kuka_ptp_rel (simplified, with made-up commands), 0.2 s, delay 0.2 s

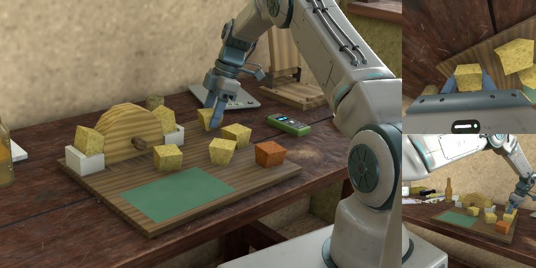R joints 14 60 -4 61 23 63 76, 716 -125 54, 6 28 -96, -97 23 0, 51. Torso joints 463. Camera -338 581 569, 77 -50 -40, -52 -85 5

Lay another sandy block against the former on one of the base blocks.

PTP_REL {A1 -4.05, A2 -3.77, A3 -2.02, A4 1.94, A5 -2.86, A6 0.54, A7 2.62}
GRIP(43.1)
